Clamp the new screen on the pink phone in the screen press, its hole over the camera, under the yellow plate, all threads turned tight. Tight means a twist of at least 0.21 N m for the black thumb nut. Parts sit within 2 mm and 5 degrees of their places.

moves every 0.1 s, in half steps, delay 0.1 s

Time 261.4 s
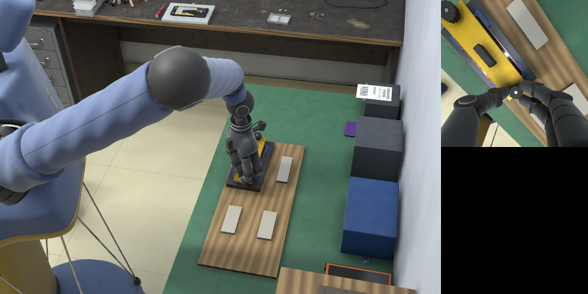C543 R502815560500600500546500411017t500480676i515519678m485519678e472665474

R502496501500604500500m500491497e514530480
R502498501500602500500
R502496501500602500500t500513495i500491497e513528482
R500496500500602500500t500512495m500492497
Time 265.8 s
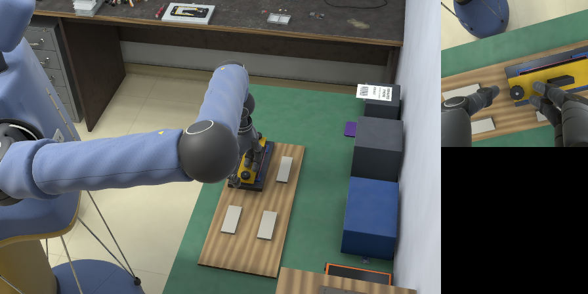C543 R502815558500600500553500585061t500459676i515545677m485541678e483695457

R499490502500482500500i500498500e496490502
R499482502498460499500e492480503
R497474503498434499500e490474505
R498464506501426496500e484468494
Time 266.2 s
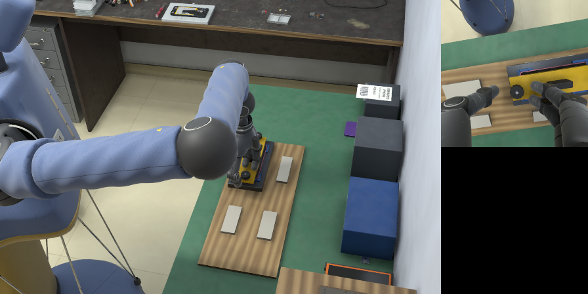C543 R502814558500600500541500591060t500458676i515541678m485541678e482693457

R495448506507444482500
R489436507514466468500
R485430511517476459500
R483430520515478458500
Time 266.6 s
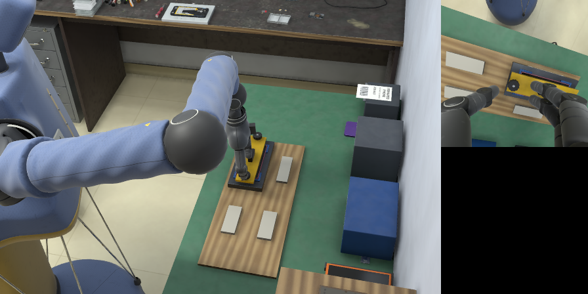C543 R502806559508600504502496600060t500458676i515541678m485541678e477685452

R481436528514478459500e469470468
R479444534512480461500e477474481
R476454537511480462500e485480495
R475466542510482464500
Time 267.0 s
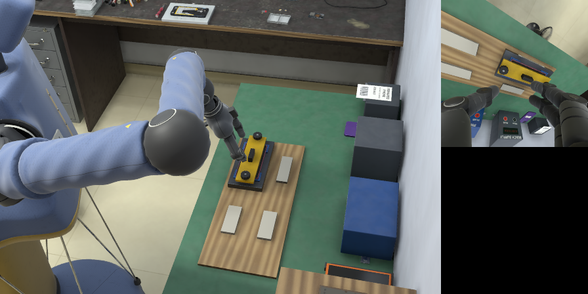C543 R499792564536592519483487598060t500458676i515541678m485541678e470678446

R478478541507486467500
R481490534505490475500
R489496519503494487500
R495498506
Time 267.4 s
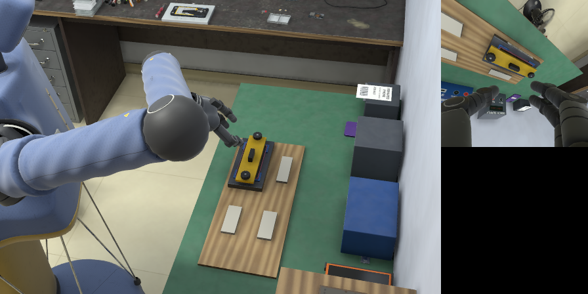C543 R495785573555578530467487593060t500458676i515541678m485541678e471674452

hold
hold
hold
hold
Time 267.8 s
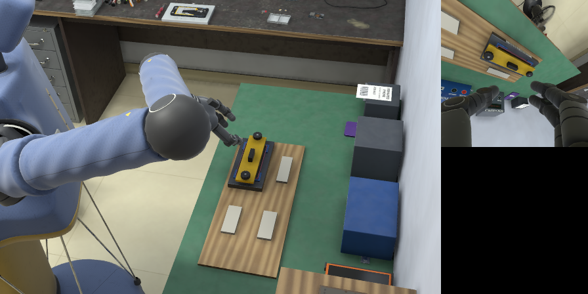C543 R494785573556577531466487593060t500458676i515541678m485541678e471675452

hold
hold
hold
hold
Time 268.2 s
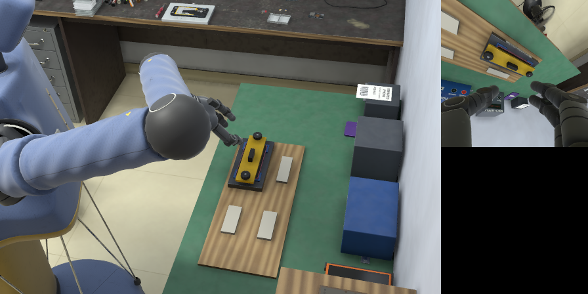C543 R494785574556577531466487593060t500458676i515541678m485541678e471675452

hold
hold
hold
hold
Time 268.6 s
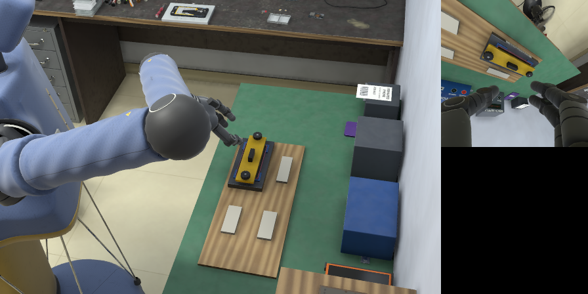C543 R494785574556577531466487593060t500458676i515541678m485541678e471675452

done
